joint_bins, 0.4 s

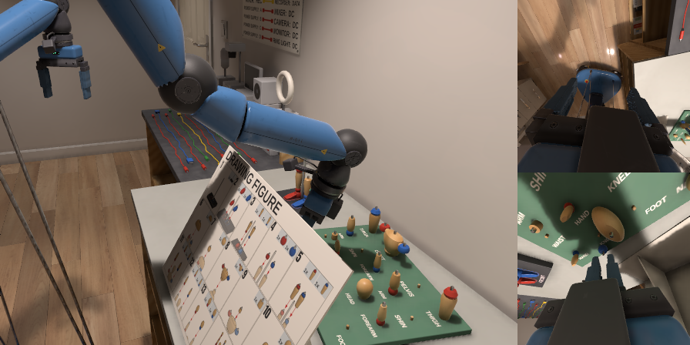R joints 79 22 52 10 -91 28, 191 -601 847, 11 32 -94, -95 31 0, 15. L joints -25 23 93 0 -115 25, 512 13 1061, 0 0 -100, 0 -100 0, 94. Torso joints 840. Base. Camera -553 -503 1325, 91 0 -41, 1 -100 3

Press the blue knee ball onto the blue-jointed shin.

128 130 122 128 132 127 39 128 128 128 128 128 128 255 128 128 128 128
